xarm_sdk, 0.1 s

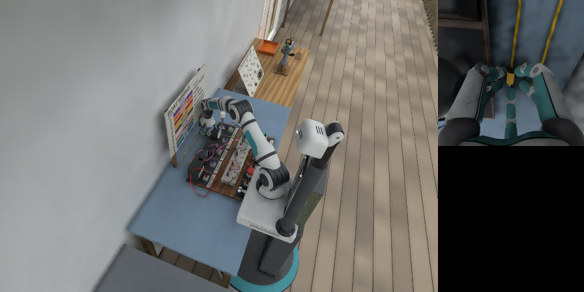R 586 -408 819, 0 0 -100, 65 -76 0, 34, tips 0 -25 147, 24 -8 147, 15 20 147, -14 20 147, -24 -8 147. Base. Camera 70 810 2196, 21 -62 -76, -93 -37 4
arm.set_servo_cartesian([585.6, -408.0, 819.0, -179.8, -0.1, 40.3])
arm.set_gripper_position(183)
arm.move_thumb(0.0, -25.2, 147.0)
arm.move_index(24.4, -8.2, 147.2)
arm.move_middle(14.8, 20.2, 146.6)
arm.move_ring(-14.4, 20.1, 146.8)
arm.move_little(-23.7, -7.9, 146.7)
base.move(0.0, 0.0, 0.0)

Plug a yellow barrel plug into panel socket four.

arm.set_servo_cartesian([586.6, -408.8, 813.9, -180.0, -0.1, 40.3])
arm.set_gripper_position(128)
arm.move_thumb(0.0, -19.0, 147.0)
arm.move_index(18.5, -6.2, 147.2)
arm.move_middle(11.8, 16.2, 146.6)
arm.move_ring(-11.4, 16.0, 146.8)
arm.move_little(-18.7, -5.9, 146.7)
base.move(-0.1, 0.0, 0.0)
